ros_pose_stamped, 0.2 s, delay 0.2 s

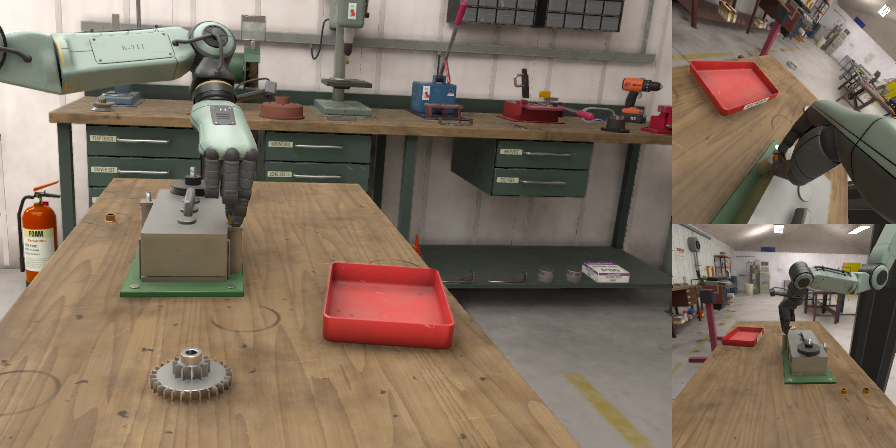R 314 -473 104, 0 0 -100, -88 -48 0, 5, tips 20 39 149, 21 72 150, 8 53 90, -14 48 79. Base. Camera -639 -775 364, 95 15 -26, 17 -98 6
pose: {position: {x: 0.3144, y: -0.4729, z: 0.1044}, orientation: {x: -0.860, y: 0.509, z: 0.001, w: 0.000}}
gripper: {position: 0.0047}
thumb: {thumb_x: 0.0196, thumb_y: 0.0388, thumb_z: 0.1486}
index: {index_x: 0.0215, index_y: 0.0723, index_z: 0.1504}
middle: {middle_x: 0.0077, middle_y: 0.0529, middle_z: 0.0896}
ring: {ring_x: -0.0136, ring_y: 0.0484, ring_z: 0.0793}
base: {forward: 0.0000, left: 0.0000, turn_left: 0.000}

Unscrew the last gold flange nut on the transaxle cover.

pose: {position: {x: 0.3143, y: -0.4735, z: 0.1033}, orientation: {x: -0.950, y: 0.312, z: 0.001, w: 0.001}}
gripper: {position: 0.0000}
thumb: {thumb_x: 0.0206, thumb_y: 0.0493, thumb_z: 0.1456}
index: {index_x: 0.0229, index_y: 0.0614, index_z: 0.1464}
middle: {middle_x: 0.0077, middle_y: 0.0529, middle_z: 0.0856}
ring: {ring_x: -0.0136, ring_y: 0.0484, ring_z: 0.0758}
base: {forward: 0.0001, left: 0.0000, turn_left: 0.000}
